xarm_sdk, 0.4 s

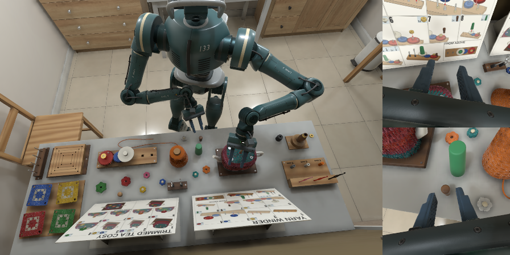R 305 83 92, 53 41 -75, 63 -78 2, 34. L 485 294 231, 71 1 -71, 1 -100 -1, 40. Base. Camera 756 190 1052, -42 -13 -90, -26 96 -2
right.set_servo_cartesian([304.8, 82.7, 91.8, 178.6, -41.7, 39.8])
right.set_gripper_position(262)
left.set_servo_cartesian([484.9, 293.6, 230.5, -179.6, -45.0, 0.1])
left.set_gripper_position(308)
base.move(0.0, 0.0, 0.0)

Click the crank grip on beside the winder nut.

right.set_servo_cartesian([308.1, 87.5, 87.3, 178.9, -41.7, 39.6])
left.set_servo_cartesian([484.7, 293.7, 230.2, -179.6, -45.0, 0.1])
base.move(-0.2, 0.1, 0.0)
